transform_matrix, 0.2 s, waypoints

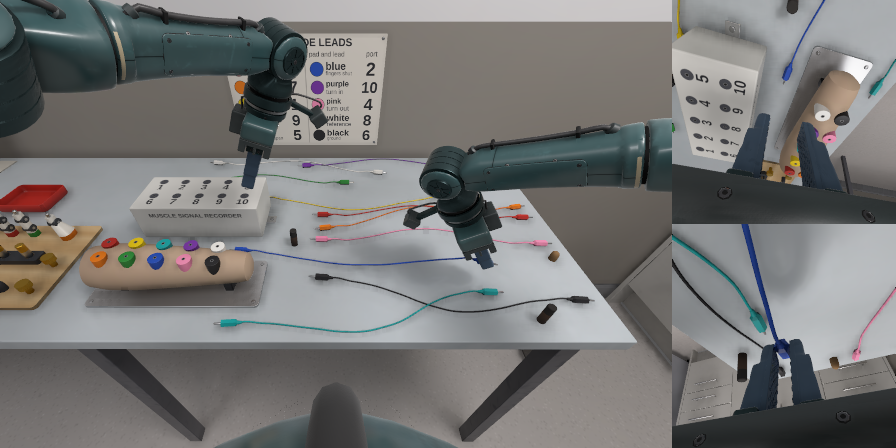R 482 -270 71, -4 -54 -84, 100 -7 0, 13. L 567 152 193, -2 35 -93, -100 -4 1, 28. Base. Head 0 42. Camera 113 0 486, 74 0 -67, 0 -100 0
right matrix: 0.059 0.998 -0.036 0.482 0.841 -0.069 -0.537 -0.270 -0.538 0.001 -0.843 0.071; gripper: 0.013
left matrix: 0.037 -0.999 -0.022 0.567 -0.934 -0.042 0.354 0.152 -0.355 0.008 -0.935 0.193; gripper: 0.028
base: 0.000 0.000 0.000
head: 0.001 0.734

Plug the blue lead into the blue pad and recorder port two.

right matrix: 0.074 0.996 -0.045 0.464 0.867 -0.086 -0.492 -0.271 -0.494 -0.003 -0.870 0.069; gripper: 0.000
left matrix: 0.037 -0.999 -0.022 0.567 -0.934 -0.042 0.355 0.152 -0.355 0.008 -0.935 0.193
